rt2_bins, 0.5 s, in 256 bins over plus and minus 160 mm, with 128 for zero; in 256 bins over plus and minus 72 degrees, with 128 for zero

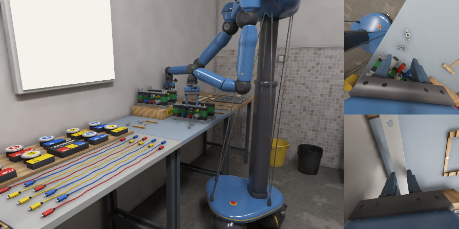R 528 -565 89, 0 0 -100, -86 51 0, 29. L 366 88 137, 0 0 -100, 100 -5 0, 53. Base. Camera 460 1657 456, 2 -97 -23, -100 -2 -1

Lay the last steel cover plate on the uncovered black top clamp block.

0 128 128 145 128 128 128 255 128 128 145 128 128 128 110 128 128 128
